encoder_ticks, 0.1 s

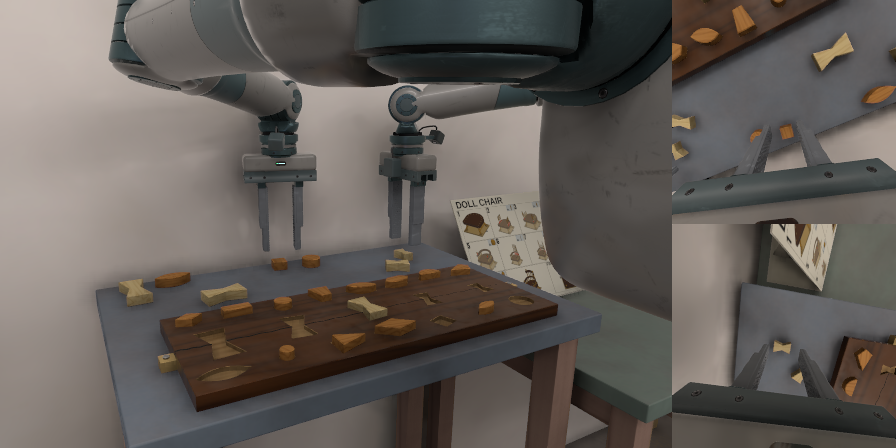R joints 89 26 -100 77 91 -80 -41, 703 -157 51, -1 0 -100, -100 -5 1, 55. L joints 91 15 -105 65 98 -78 34, 739 94 57, -1 0 -100, 25 97 -1, 46. Torso joints 636. Base. Camera -144 419 318, 87 -43 -23, -44 -90 0
3059,2341,915,2929,3089,1135,1582,55,3088,2221,858,2783,3159,1165,2436,46,636,0,0,2048

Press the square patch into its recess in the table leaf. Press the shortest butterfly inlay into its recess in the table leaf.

3058,2339,914,2924,3084,1137,1580,55,3076,2192,858,2711,3159,1170,2465,46,635,0,0,2048
